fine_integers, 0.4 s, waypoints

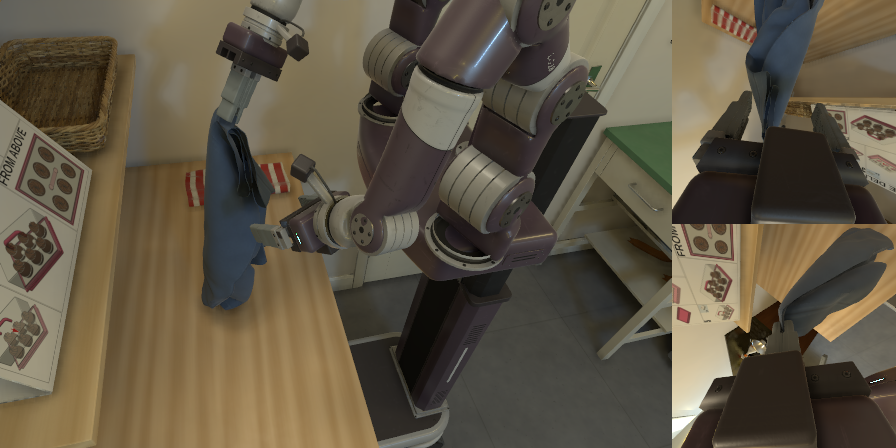R 397 -35 1358, 48 33 -82, -67 -47 -58, 4. L 337 105 1251, 41 -71 -58, 86 51 0, 87. Base. Camera 419 595 1755, -23 -66 -72, -97 25 7
39734,-3500,135784,-22758,11915,-3838,370,33747,10485,125068,11157,19511,-5842,8687,0,0,0

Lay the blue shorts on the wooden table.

40080,-2970,135784,-23513,10033,-3214,0,34227,9946,125068,11733,19313,-6032,8287,-8,10,13
